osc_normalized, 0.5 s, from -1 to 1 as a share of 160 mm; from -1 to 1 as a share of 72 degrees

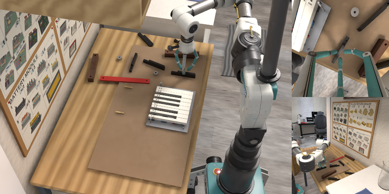R 285 -355 51, 0 0 -100, -20 -98 0, 25, tips 0 -19 199, 17 10 199, -16 9 199. Base. Camera 419 1043 1513, 3 -64 -77, -100 -3 -1

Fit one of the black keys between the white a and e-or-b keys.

[-0.001, 0.001, -0.050, 0.000, 0.000, 0.000, 0.72, 0.000, 0.010, 0.000, -0.009, -0.002, 0.001, 0.007, -0.003, 0.000, 0.000, 0.000, 0.000]
